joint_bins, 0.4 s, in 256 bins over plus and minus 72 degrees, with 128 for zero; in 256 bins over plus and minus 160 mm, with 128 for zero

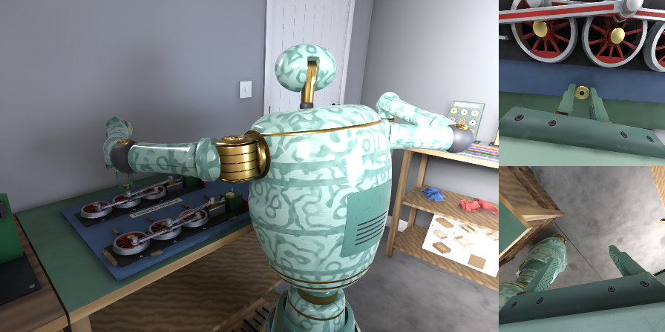R joints 106 135 -78 131 144 -129 -121, 170 -530 132, 2 -2 -100, -27 -96 1, 98. L joints 93 41 -76 58 -137 114 -23, 629 375 53, 1 0 -100, 1 100 0, 24. Torso joints 258. Base. Camera -495 633 508, 76 -56 -33, -59 -81 1

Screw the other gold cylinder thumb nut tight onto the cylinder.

128 128 128 128 128 128 128 226 132 139 133 171 122 151 187 34 128 128 128 128
